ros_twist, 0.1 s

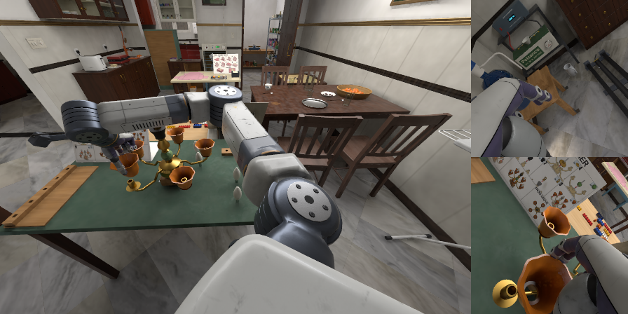R 606 -257 1018, -2 -1 -100, 79 -61 -1, 74, tips 16 2 124, 23 92 125, 6 89 125, -10 43 55, -22 42 51. L 449 551 1076, 8 4 -100, -86 -50 -9, 96, tips 15 10 124, 24 -101 126, 6 -104 125, -10 -40 66, -22 -39 59. Base. Head -63 40. Camera 89 -75 1374, 35 -68 -64, -89 -46 0

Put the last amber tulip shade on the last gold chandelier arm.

right_twist: {linear: {x: 0.036, y: 0.034, z: -0.051}, angular: {x: 0.00, y: 0.00, z: 0.11}}
right_gripper: {position: 0.059}
right_thumb: {thumb_x: 0.000, thumb_y: 0.000, thumb_z: 0.000}
right_index: {index_x: 0.000, index_y: 0.000, index_z: 0.000}
right_middle: {middle_x: 0.000, middle_y: 0.000, middle_z: 0.000}
right_ring: {ring_x: 0.000, ring_y: 0.000, ring_z: 0.000}
right_little: {little_x: 0.000, little_y: 0.000, little_z: 0.000}
left_twist: {linear: {x: 0.000, y: 0.000, z: 0.000}, angular: {x: 0.00, y: 0.00, z: 0.00}}
left_gripper: {position: 0.096}
left_thumb: {thumb_x: 0.000, thumb_y: 0.000, thumb_z: 0.000}
left_index: {index_x: 0.000, index_y: 0.000, index_z: 0.000}
left_middle: {middle_x: 0.000, middle_y: 0.000, middle_z: 0.000}
left_ring: {ring_x: 0.000, ring_y: 0.000, ring_z: 0.000}
left_little: {little_x: 0.000, little_y: 0.000, little_z: 0.000}
cmd_vel: {linear: {x: 0.000, y: 0.000}, angular: {z: 0.00}}
head: {pan: 0.00, tilt: 0.00}
